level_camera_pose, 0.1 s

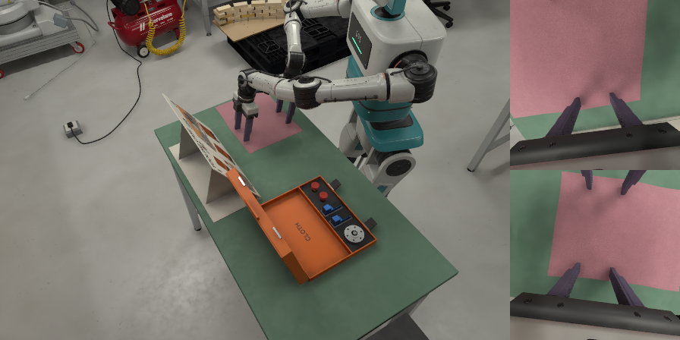R 65 1071 1182, -17 98 -9, -47 0 88, 70. L -111 1072 1087, -17 98 -9, 48 0 -88, 70. Base. Camera 1087, -4 77 64, 100 5 0
R516768545483598491453500588070 L472768522483598491548500412070 B500500500

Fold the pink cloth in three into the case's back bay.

R516769545483598491453500588070 L472769522483598491548500412070
